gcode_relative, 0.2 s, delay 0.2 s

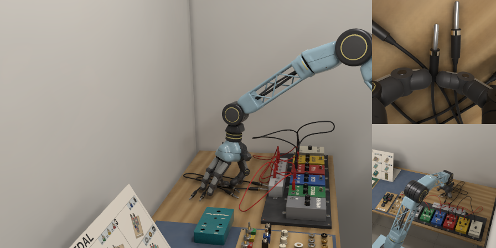R 797 -47 16, 9 8 -99, 61 78 12, 5, tips 0 -15 158, 30 102 173, 0 13 160, -30 96 176. Base. Camera 241 1500 722, 41 -87 -27, -91 -41 -5

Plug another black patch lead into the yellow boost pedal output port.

G91 G1 X1.9 Y-11.3 Z-1.8 A-0.4 B0.2 C8.0 S0.0
M100 (thumb) 0.0 1.1 -0.4
M100 (index) 0.0 -2.0 0.8
M100 (ring) 0.0 -1.1 0.2
